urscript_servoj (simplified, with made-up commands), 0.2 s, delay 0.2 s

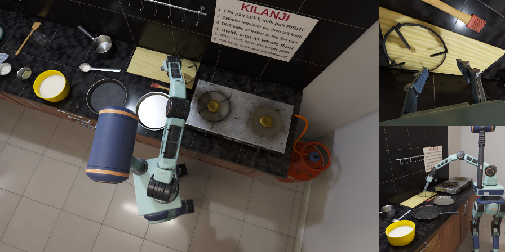R joints -63 60 24 63 -16 34 -13, 184 745 925, -5 46 -89, -100 -10 1, 84. Torso joints 394. Base. Camera 149 -59 2244, 6 28 -96, 98 -20 0
servoj([-1.0934, 1.0555, 0.4164, 1.1072, -0.2858, 0.5905, -0.2356])
rq_move(100)
set_torso([0.394])
set_base([0.000, 0.000, 0.0000])

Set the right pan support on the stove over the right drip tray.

servoj([-1.0972, 1.0863, 0.4061, 1.1205, -0.2919, 0.5465, -0.2335])
